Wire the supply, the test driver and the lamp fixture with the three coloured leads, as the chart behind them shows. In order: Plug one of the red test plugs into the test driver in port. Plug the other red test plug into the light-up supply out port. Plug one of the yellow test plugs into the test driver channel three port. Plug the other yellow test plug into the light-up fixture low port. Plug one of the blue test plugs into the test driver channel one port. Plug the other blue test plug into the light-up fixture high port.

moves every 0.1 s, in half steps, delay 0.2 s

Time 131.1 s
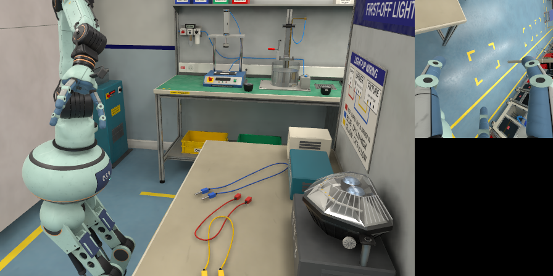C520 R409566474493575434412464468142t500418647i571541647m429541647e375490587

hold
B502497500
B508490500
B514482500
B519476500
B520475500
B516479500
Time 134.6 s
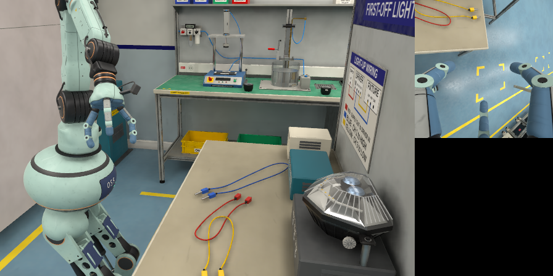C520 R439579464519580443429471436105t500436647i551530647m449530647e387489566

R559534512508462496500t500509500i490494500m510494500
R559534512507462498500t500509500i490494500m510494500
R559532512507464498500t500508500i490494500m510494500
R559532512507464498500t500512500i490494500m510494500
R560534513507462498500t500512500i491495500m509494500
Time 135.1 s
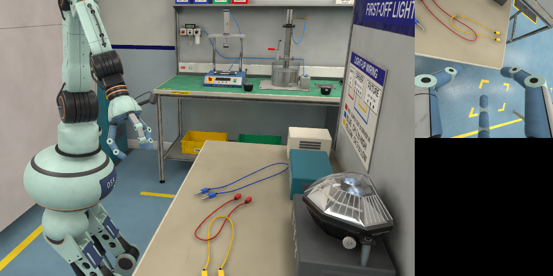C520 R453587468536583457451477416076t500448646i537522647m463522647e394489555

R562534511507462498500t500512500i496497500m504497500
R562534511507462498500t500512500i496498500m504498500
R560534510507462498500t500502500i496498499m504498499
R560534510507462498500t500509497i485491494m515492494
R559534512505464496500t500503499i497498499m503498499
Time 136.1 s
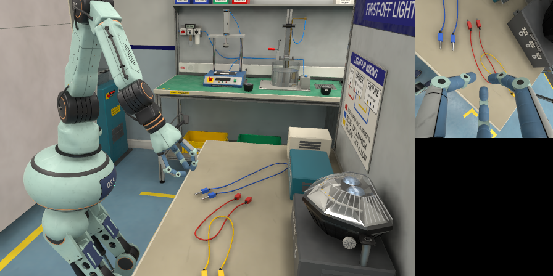C520 R488607475554584501520488403023t500477645i515509644m485509644e416498528

R559534512505464496500
R560534510506466495500
R560534510508466496500
R557534511508466499500
R560534510508466499500
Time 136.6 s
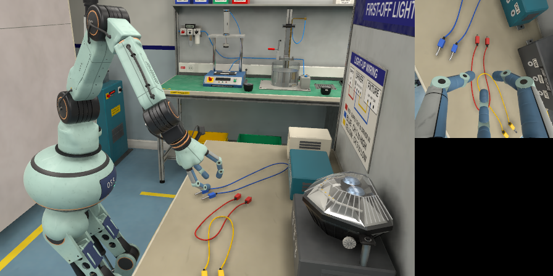C520 R505617479551583524552493415038t500473647i523513646m477513646e430510515

R560534510510464497500
R560534510510466497500
R553530510507472498500
R546526509506478499500
R534520508503486500500
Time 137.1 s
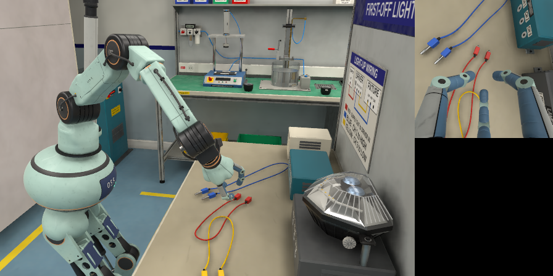C520 R521626482539579546577499436038t500473647i523513646m477513646e444530505

R522516504501492498500
R510508503501496498500
hold
R500500500
hold
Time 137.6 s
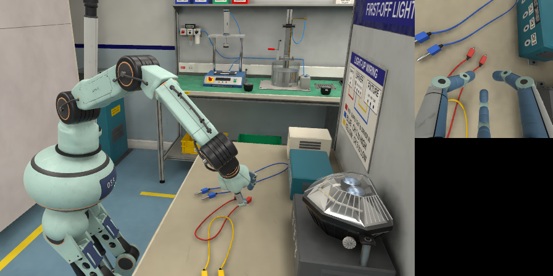C520 R529631484533578553585500447038t500473647i523513646m477513646e451543503

hold
Rt500493500i493496501m507496501
hold
Ri493496501m507496501
Ri493496501m507496501
Ri492495500m508495500
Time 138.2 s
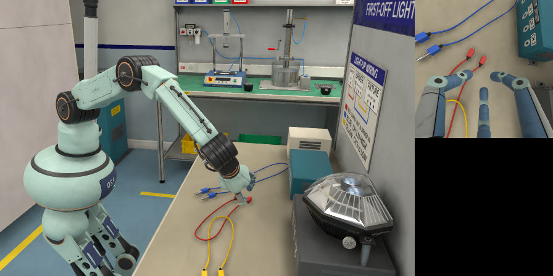C520 R529631484533578553585500447034t500467647i518511648m482511648e451543502

Ri491495499m509495499
hold
hold
hold
R514514518500502500500
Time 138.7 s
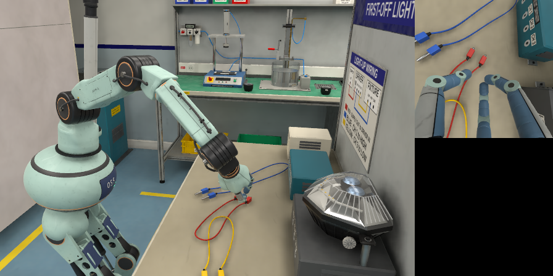C520 R529631484533578553585500447019t500466647i508505647m492505647e451543502

R525528536
R525534539500504500500
R522532534
R518532529500504500500
R515532526500504500500
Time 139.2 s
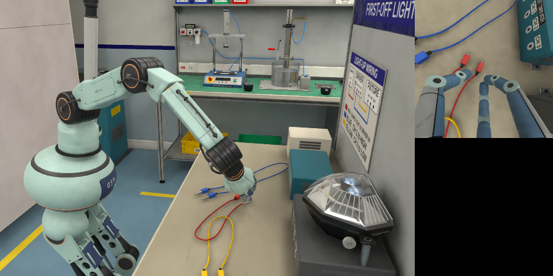C520 R534636491534578553584500445018t500466647i508504647m493504647e454544505

R510532517
R505530506
R502518501
hold
Ri499500499m499500500
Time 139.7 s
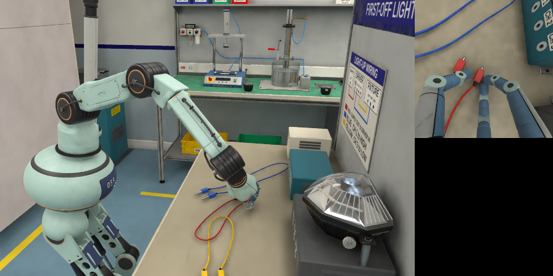C520 R537645496535578552583500444018t500466647i508504647m494504647e457548507

Rm497500500
Rm496500500
Rm495499501
Rm495499502
Rm494499503
Rt500505500i496498500m502499501
R502504501m503498501
Rt500505500
R500504503t500505500
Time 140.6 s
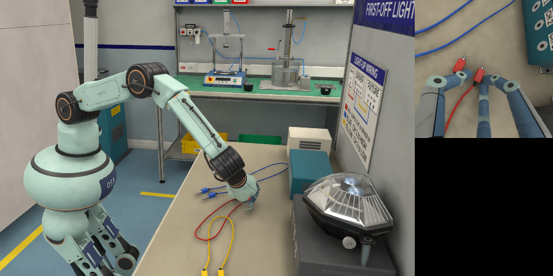C520 R537645496535578552583500444015t500468647i507504647m494503646e457548507

R500504503t500505500
Rt500505500
Rt500501500i494499498m502499499
Rt500510496i482492489m514492491
Rt500520491i471485478m524486480
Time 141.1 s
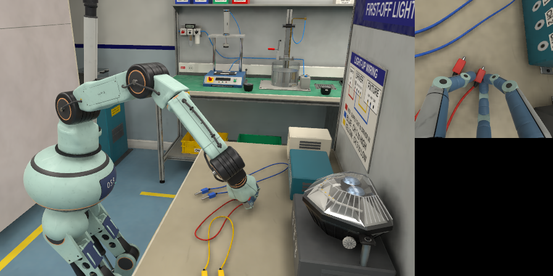C520 R537645496535578552583500444010t500474647i508503648m496502647e457549507

Rt500526486i465482468m531482470
hold
R502498501t500522489i468484473m529484475
R502484504498502499500t500517492i473487480m523487482
R501466508497506498500
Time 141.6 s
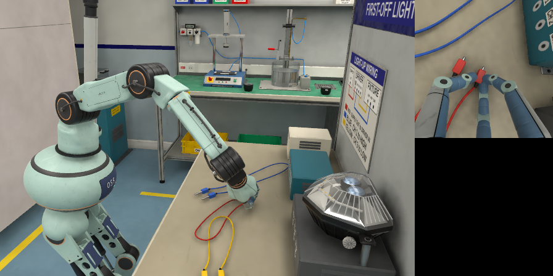C520 R537645496535578552583500444006t500477645i507501647m497501646e457549507

R504448518498518496500
R505442529498528496500
R508448539498534499500
R509460547497536500500
R513476560497536500500
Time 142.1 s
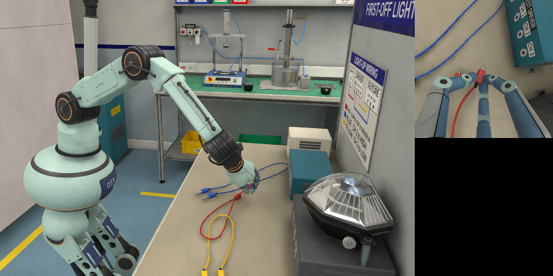C520 R538634501545578544573497431006t500477646i507501648m497501646e454536512

R515490569498536503500
R518498579498536503500
R519500584496534502500
R519502587496534502500
R519504587494536501500
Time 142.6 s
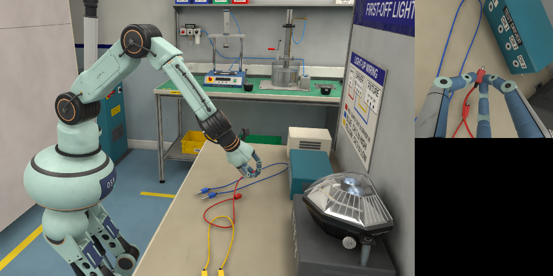C520 R543630519556579525545496411006t500477646i507501648m497501646e451522528

R521504588494536501500
R522502590493534500500t500519491i470485476m526485478
R522502590494534498500t500518492i471486478m525486480
R524504584494536498500
R531510566494536495500t500517492i473487479m524487481
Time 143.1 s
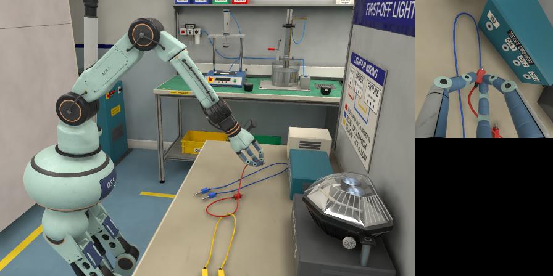C520 R549631540560580504517492402006t500477646i507501648m497501646e452518546

R535514547495534496500t500518492i471486478m525486480
R536516525496528495500
R533516510496522495500t500517492i473487479m523487481
R527514501498516496500
R521510498500510497500
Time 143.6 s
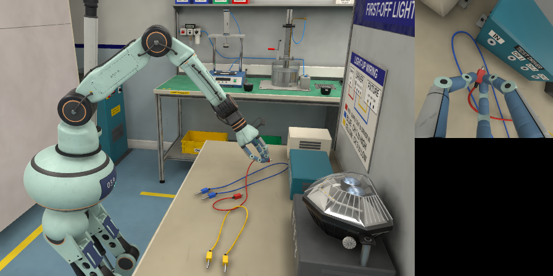C520 R558634555560577480482488402006t500477646i507501648m497501646e458525560

R511506498
R503502500498502499500
hold
hold
hold
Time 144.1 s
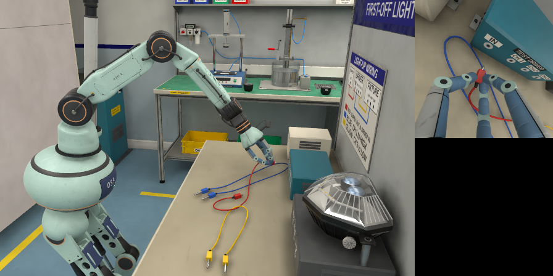C520 R561636555560576475475488404006t500477646i507501648m497501646e461529562

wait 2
R521500498500498500500
R544500498500496500500
R548500499500496500500
R542500497501496498500
R528500496
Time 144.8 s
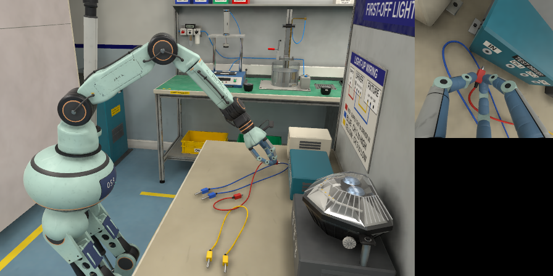C520 R566636555560576476477488404006t500477646i507501648m497501646e463532562

R518498496
R511500498
R511500498
R511500498
R514500498t500519491i470485476m526485478
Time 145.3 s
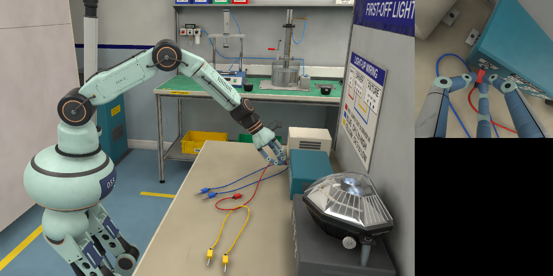C520 R573636554561576477478488403006t500477646i507501648m497501646e466537561

R516500499t500522489i468484472m529484474
R517500498t500524488i466482469m531482471
R517502498
R517504498
R514506498
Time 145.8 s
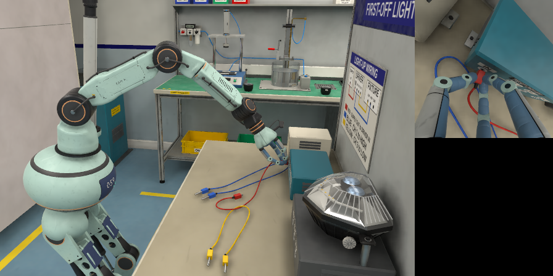C520 R575635554561576477478488403006t500478645i506502647m496501646e466539561

hold
R514504498
R511502498
R506502499
R502502501
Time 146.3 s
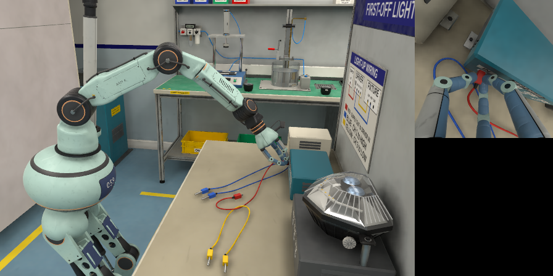C520 R576636554561576477479488403006t500478645i506501647m496501646e467540561

R500500500
R497500500
Rt500524487
Rt500522489i468484473m529484474
Rt500517492i473487479m524487481
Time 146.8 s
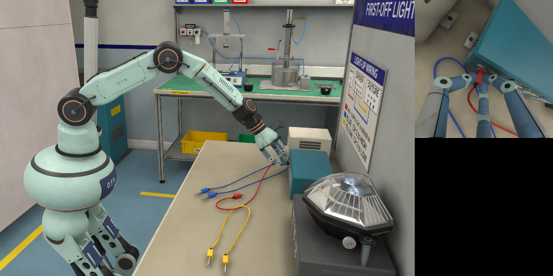C520 R575636554561576477478488403006t500477645i506501647m497501646e467539561

hold
Ri473487479
hold
Rt500499499i490497494m507496495
Rt500486499i500503499m496503500
Rt500488498
Rt500486499
Rt500497501
Rt500502502
hold
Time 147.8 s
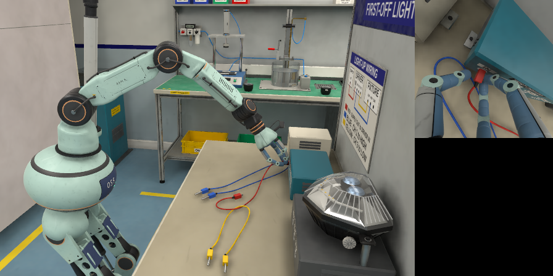C520 R575636554561576477478488403019t500464644i507504647m493504647e466538561

Rt500503501m501500500
hold
hold
hold
R485484496499492502500
R469468491497484500500
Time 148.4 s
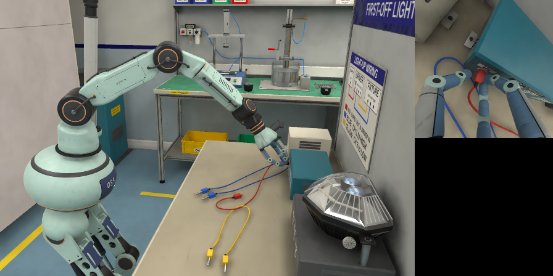C520 R575636554561576477478488403018t500466646i507504647m492504647e466538561

R457462477498474499500
R451470463498466499500
R450480447498464499500
R447488435500464500500
R443494429502464501500
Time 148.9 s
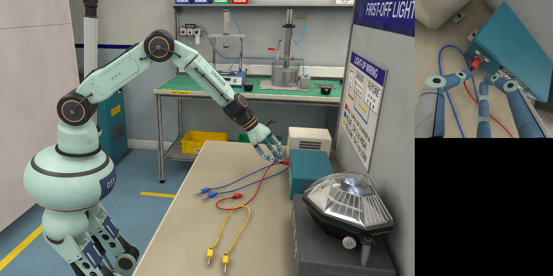C520 R568629551564575485493486401018t500466646i507504647m493504647e459527556

R441496425503462502500
R441500423503462502500
R441502423505464504500
R441502423508464503500
R444502422508464503500
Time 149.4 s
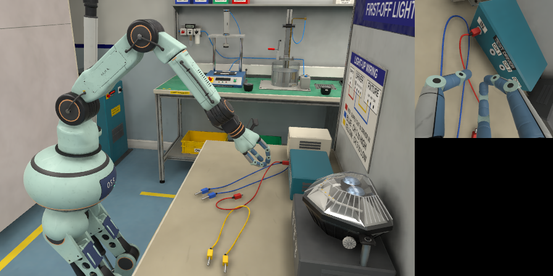C520 R552626531565575510531487406018t500466646i507504647m493504647e451519540

R447504425505464504500
R450506427505462506500
R453514432505464506500
R458522436505466506500
R466524449505470506500
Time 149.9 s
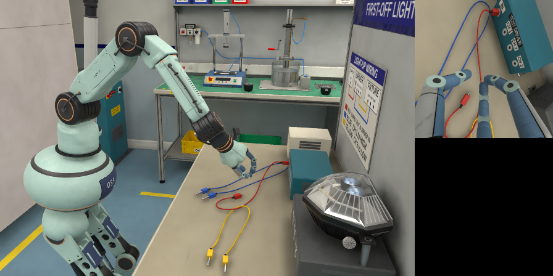C520 R536627512554576535561493421018t500466646i507504647m493504647e447521523

R471524458504476508500
R479520472502486507500
R484514478500492503500
R493506490
hold
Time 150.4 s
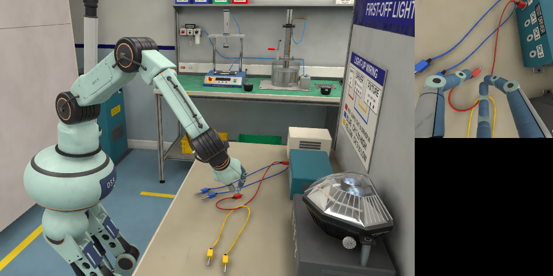C520 R526633499539577550579500438018t500466646i507504647m493504647e449531511

hold
hold
R500500500
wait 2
R502508507502512501500
R503516512502522501500
R504518515500526500500
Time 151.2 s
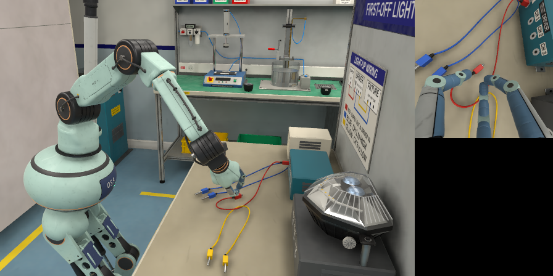C520 R525634497538578550580500440018t500466646i507504647m493504647e449532510

R502518514500528500500
R502520511500528500500
R501518508500528500500
R501518508497528500500
R501520508497526500500
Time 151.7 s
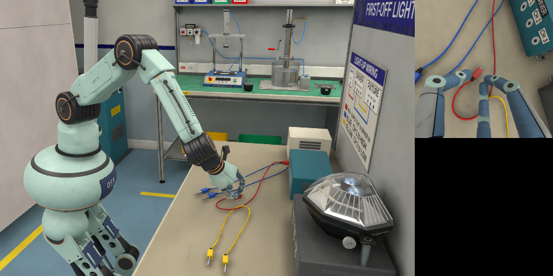C520 R526639501549577541563501422018t500466646i507504647m493504647e449529513

R500522507500516500500
R499520504
R500512500
R500504500
hold
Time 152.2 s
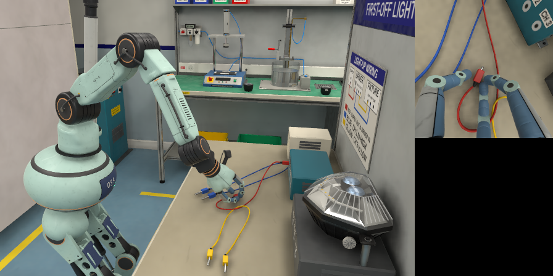C520 R527644502555577531548500412018t500466646i507504647m493504647e450528515

Rm499501500
Rm498501501
hold
Rm497500501
Rm497500502
Rt500504500i496498499m503498500
R502502501
R503504502t500504500
Rt500504500
R502504501t500504500i496499499
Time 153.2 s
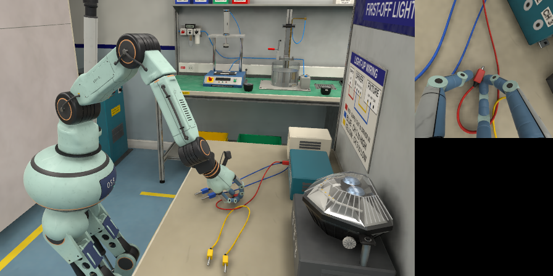C520 R527645502555577531548500413014t500470646i508503648m495503647e450528515

Rt500504500
Rt500504500
Rt500501500i495499498
Rt500509496i483492489m513493491
Rt500519491i472485478m524486481
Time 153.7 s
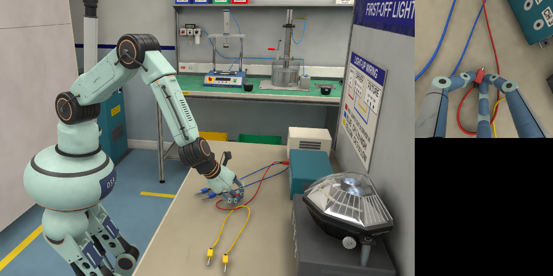C520 R527645502555577531548500413010t500474647i508503648m496502646e450528515

Rt500525487i466482469m530483472
R500498500t500521490i469485474m527485477
R502484504498500499500t500516493i474488481m522488483
R504466511497502498500
R510444530495508496500
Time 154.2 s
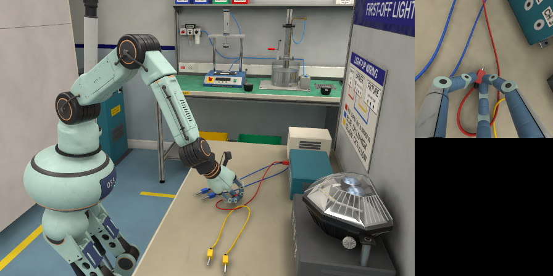C520 R527645503555577531548500413006t500477645i507501647m497501645e450529515

R517430550492514497500
R525436566492516497500
R530452580494516498500
R534474588496516502500
R534492591498514503500
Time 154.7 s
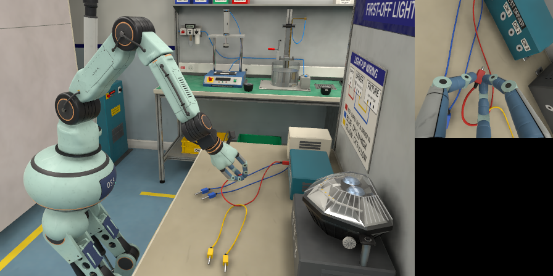C520 R532629515560577520539494408007t500477645i507501647m497501646e445517527

R534500594498512503500
R533502595498512503500
R535502597499514502500
R536504595498514499500
R536502595498514499500
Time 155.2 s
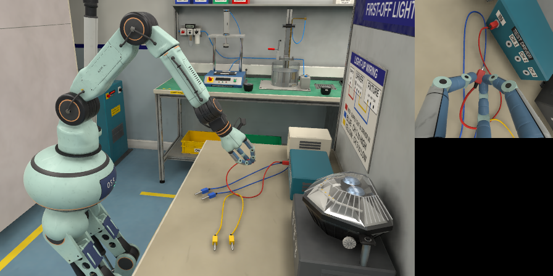C520 R541628540560579511527492404007t500477645i507501647m497501646e446513543

R536502595500514500500
R536502595500514500500
R536502595500516500500
R537502593501518498500
R538500596502518497500
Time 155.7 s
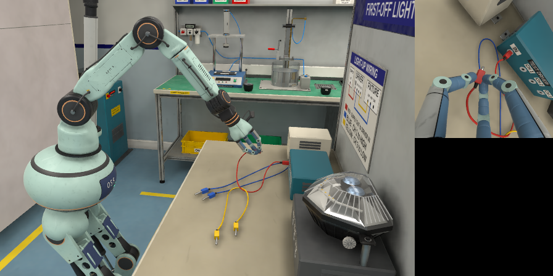C520 R551629566561579502513492401007t500477645i507501647m497501646e452517557

R537502593502518497500
R537504593504520495500
R542508587506524495500
R546514575506526495500
R546522545505524496500t500517492i472487479m523487481
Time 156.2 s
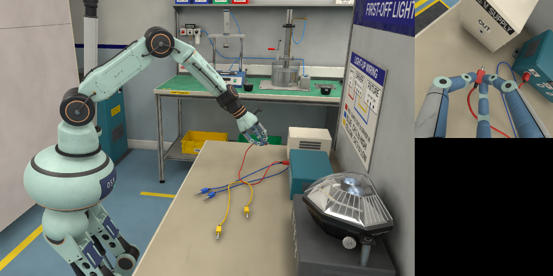C520 R561630592562578492494495400007t500477645i507501647m497501646e457527573

R542528517505520496500t500520491i470486476m526486478
R534524501504514495500t500519491i471486477m525487479
R522516497502508497500t500520491i470486476m526486478
R511508498t500518491i471486477m525486479
Rt500516493i474488480m522488483
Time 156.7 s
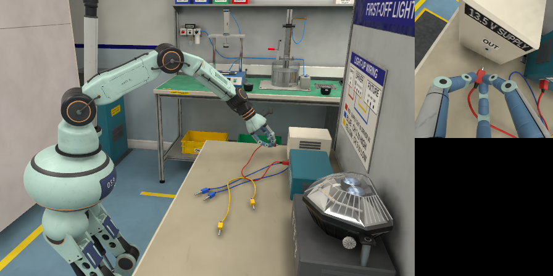C520 R572636600562577484475500403006t500477645i507501647m497501646e464542582

R501498498
hold
hold
hold
hold
R503500500
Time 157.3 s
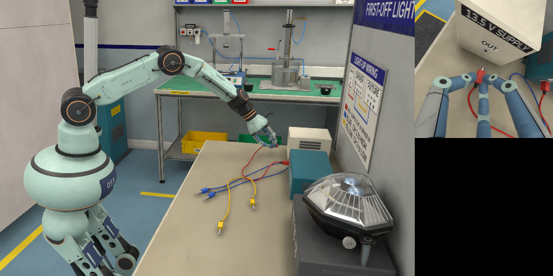C520 R573636599562577484475501403006t500477645i507501647m497501646e465544582

R516500502500498500500
R529498502500496500500
R533498500498494499500
R531500499498494499500
R523500500
R516500499
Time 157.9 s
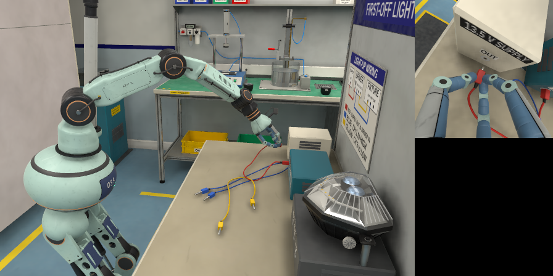C520 R577636600562577485477500403006t500477645i507501647m497501646e467548582

R511498498
R511500498
R511500498
R514500498t500518491i471486477m525486479
R514500498t500521490i469484474m527485476
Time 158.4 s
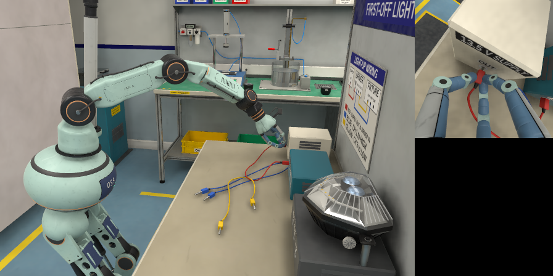C520 R582636599563576486479500402006t500477645i507501647m497501646e469553582

R515500496t500523488i467483470m530484472
R517502498
R517504498
R516506495
R512506497
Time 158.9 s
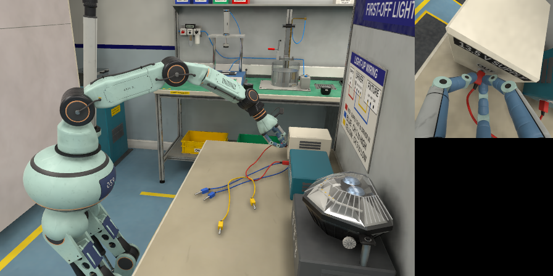C520 R584636599563577486479500402006t500478645i505502647m496501646e469555582

R511502498t500522489
hold
R506500499
R500500500
R497500500
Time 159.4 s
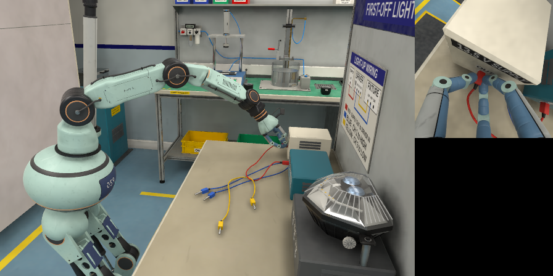C520 R585636599563577486479500402005t500478645i505502647m496501646e470556582

hold
R497498500t500520491i470484474m528485476
Rt500515494i475487481m522488483
Rt500516493i473487479m524487481
Rt500516493i474487480m522488482
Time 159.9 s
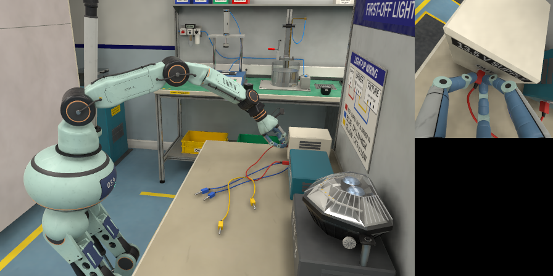C520 R584636599563576486479500402006t500477645i506501647m496501646e469555581

Rt500518491i472486477m525486479
Rt500521490i469484474m528485476
Rt500503498i484493489m513494491
Rt500485500i501503499m497503501
hold
R499500502t500485499
Rt500497501m499501500
Rt500503501i499500500
